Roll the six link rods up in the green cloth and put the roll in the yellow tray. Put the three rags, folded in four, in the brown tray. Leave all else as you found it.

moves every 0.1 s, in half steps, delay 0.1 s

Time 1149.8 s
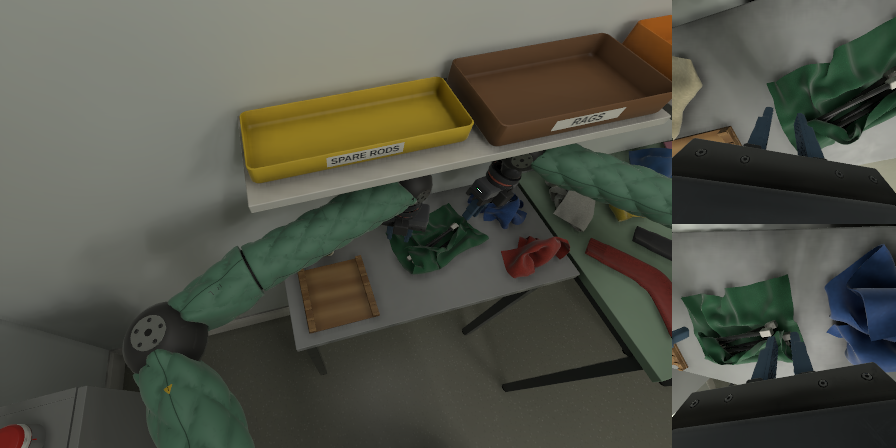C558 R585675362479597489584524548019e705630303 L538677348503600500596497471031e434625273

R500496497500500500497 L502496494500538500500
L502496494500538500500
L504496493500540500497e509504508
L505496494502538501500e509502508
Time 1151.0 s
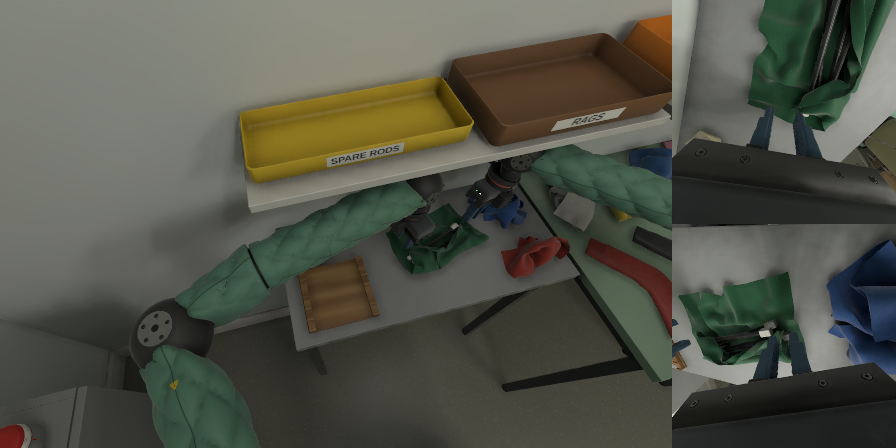C558 R585677362479597488584524548016e705631303 L541676346502600499542499409028e436625275

R495518493e489508506 L504496493500536500500e509502505
R494514495 L504496493500536500500
R495506496 L502494494500534500497
L504496495502532501500
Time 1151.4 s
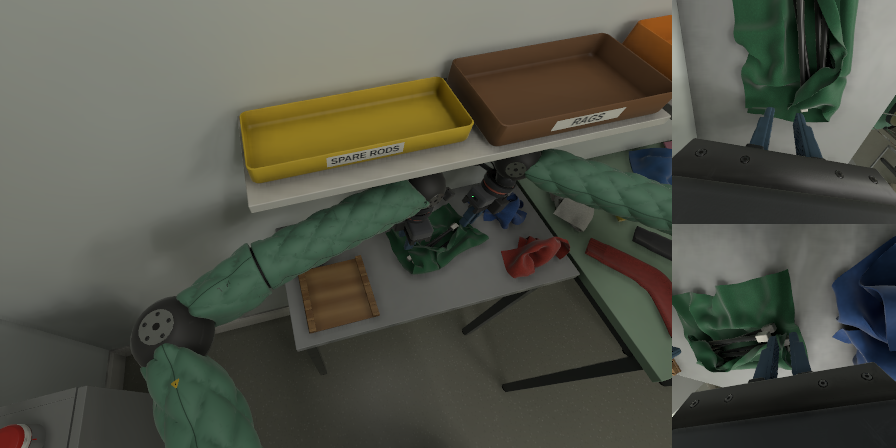C558 R584681361479597488584524548016e704632303 L542676345501600499520499402028e436624275

R498498496500500500494 L504496495502532501500
L504496495500530500500
R498496499500500500492 L502496494500528500500
R498496499 L502496494500526500500
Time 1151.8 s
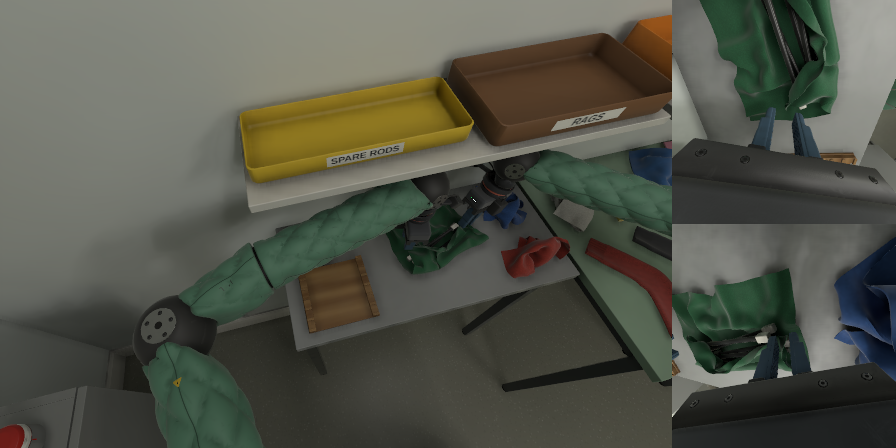C558 R584682361479597488584524548016e704632303 L543676344500600499497499400025e437625275

L502496494503526500500
Re489506506 L503496497503524500500e507500504
R500498497500500500495 L501496496500522500500
L503496497500520500500
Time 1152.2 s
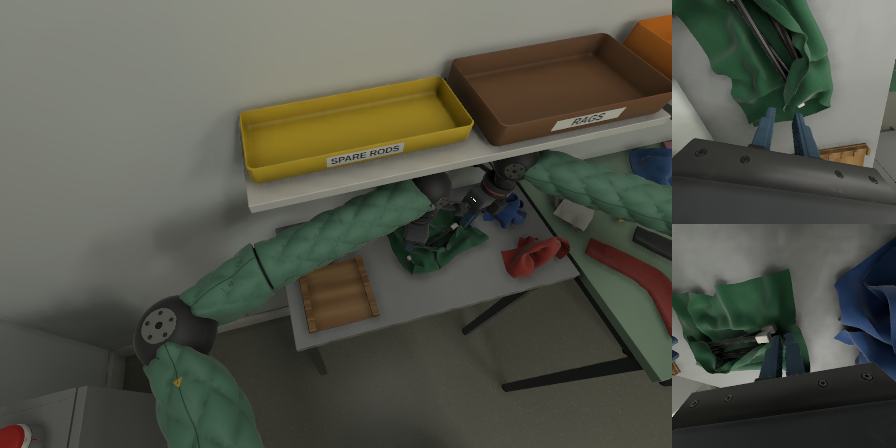C558 R584682361479597488584524548002e704632303 L543676344500600500477500403025e437624276

L503496497500518500500
R498496499 L501496496500516500500
L501496496500514500497
L503496497500512500500
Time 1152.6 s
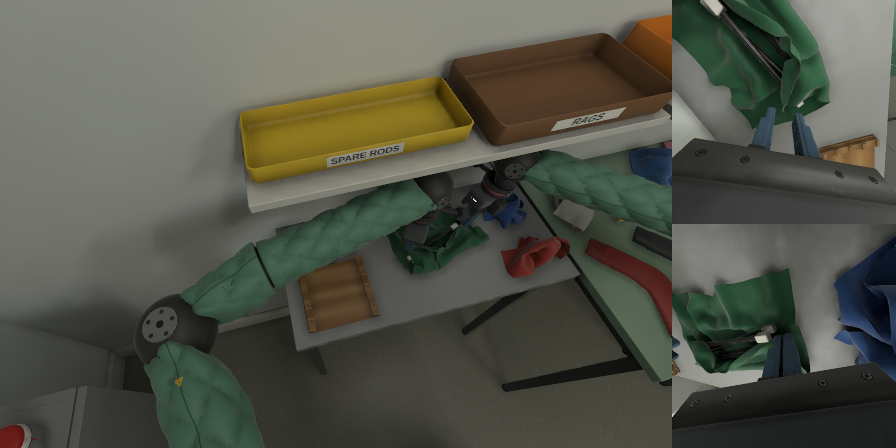C558 R584682361479597488584525548002e704632303 L544676343500600500466500406025e437624276

L503496497500508500500
L501496496502506501500
L501498496
L501502496500502500500
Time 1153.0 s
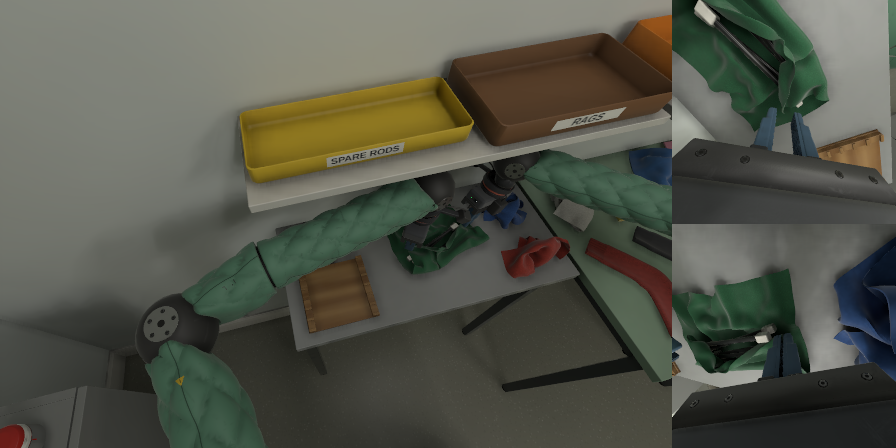C558 R584682361479597488584525548002e704632303 L545675343500600500460500409022e438624276

L500506497
L500514497
L501518498
L503522497
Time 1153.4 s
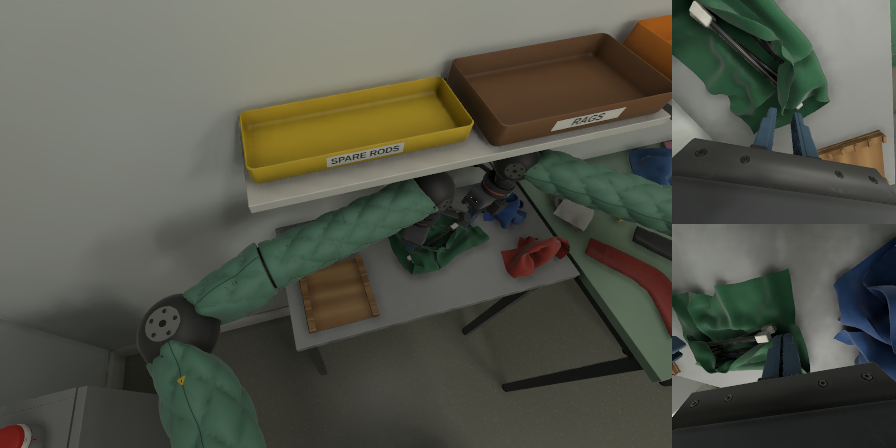C558 R584682361479597488584525548002e704632303 L545678343499600500459500409022e438626276

L500520497
L500518497
L498510499
hold
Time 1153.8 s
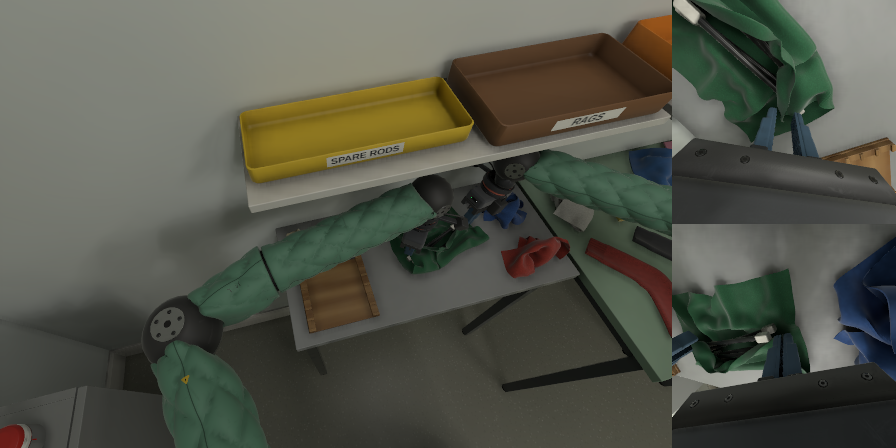C558 R584682361479597488584525548002e704632303 L545682343499600500459500409022e438628276

hold
L500498497500500500491
hold
hold
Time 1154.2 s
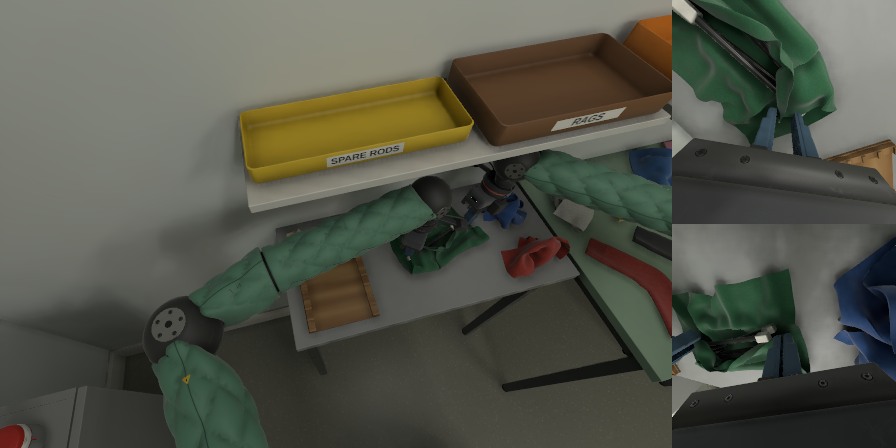C558 R584682361479597488584525548002e704632303 L545683343499600500459500409015e438628276

L498496499501500498503
L498496499501500498497
hold
hold
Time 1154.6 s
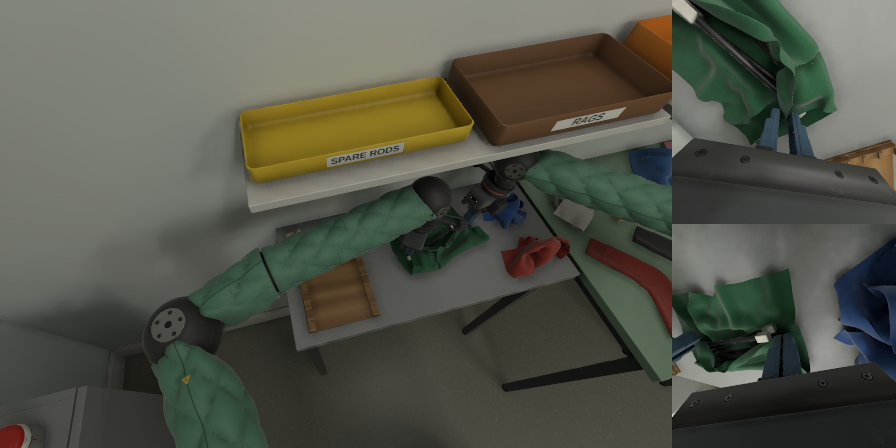C558 R584682361479597488584525548002e704632303 L545683343500600500459500409016e438628276

hold
L500498497500500500496
hold
hold
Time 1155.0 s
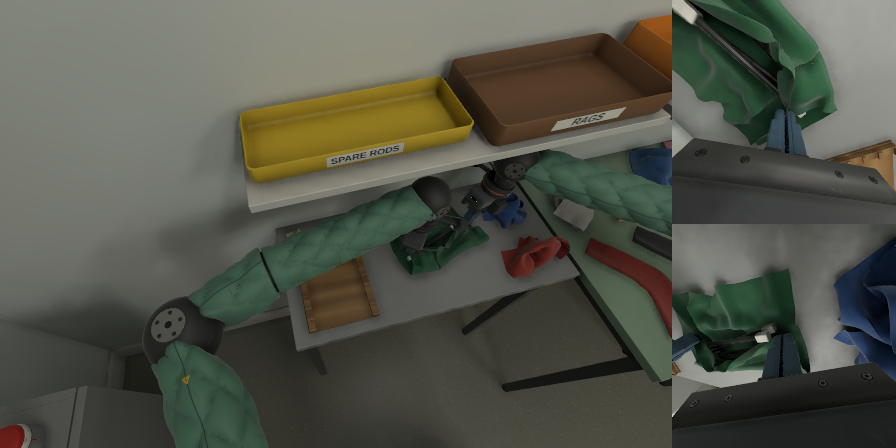C558 R584682361479597488584525548002e704632303 L545683343500600500459500409002e438628276

L497496497
hold
hold
hold
hold
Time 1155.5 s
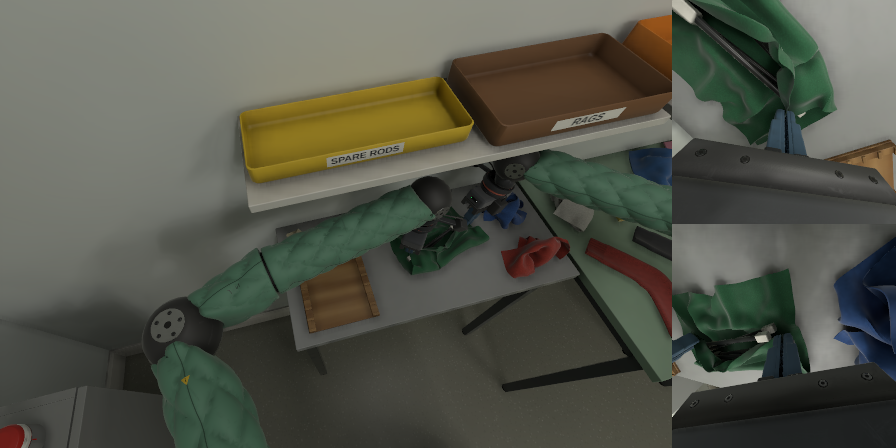C558 R584682361479597488584525548002e704632303 L545683343500600500459500409002e438628276

hold
hold
hold
hold
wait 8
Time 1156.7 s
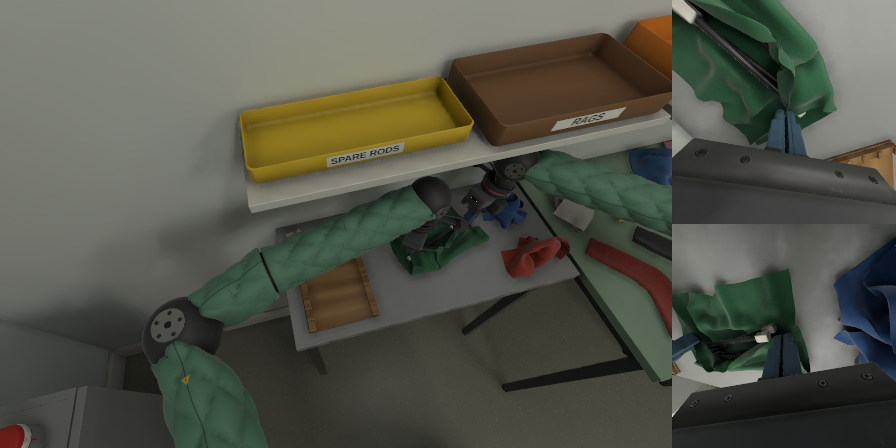C558 R584682361479597488584525548002e704632303 L545683343500600500459500409002e438628276

hold
hold
hold
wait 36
R500494494502494501500 L500494494501494498500
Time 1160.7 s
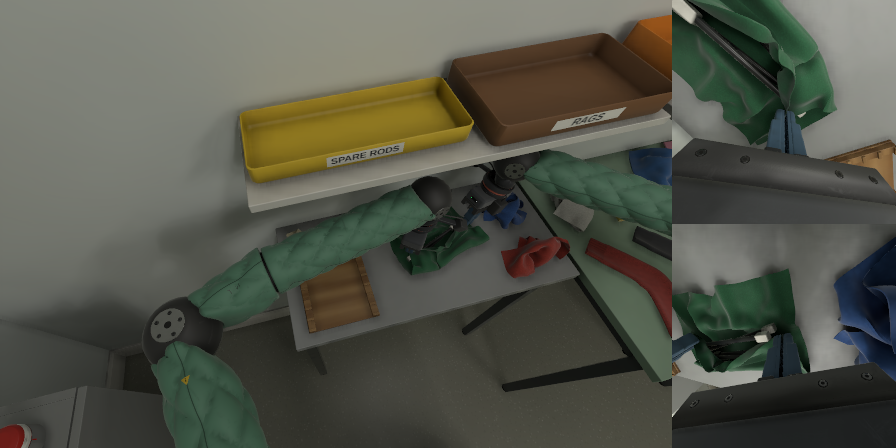C558 R584682361479597488584525548002e704632303 L545683343500600500459500409002e438628276

R501490493503486505500 L499488492504488495500e498502499
R504486493503480508500 L499484489505482494500e491500498
R504482493502478510500 L500482487505480494500
R504484493504476511500 L499484486507478492500
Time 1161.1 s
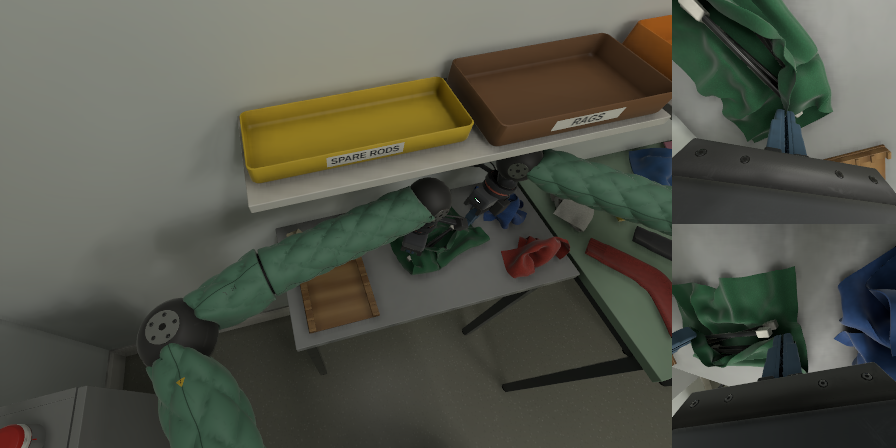C558 R585681360476596487577527557002e706633301 L545681341503600503468504405002e435628274

R504480493504472511500 L499480486507476492500
R505484491504470511500e503508497 L499484486507476492500
R504484490502470513500e503508497 L502484486507476492500
R505486488504472514500e503510497 L499484486508476494500
